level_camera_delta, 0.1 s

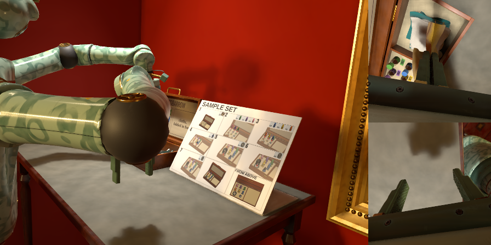R -108 263 674, 0 100 0, -76 0 -64, 79. L -129 188 1157, 12 99 10, -61 16 -78, 3. Base. Camera 1200, 1 19 98, 100 -5 0

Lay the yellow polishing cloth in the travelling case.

R500500500 L522502528505511497499 B500500500
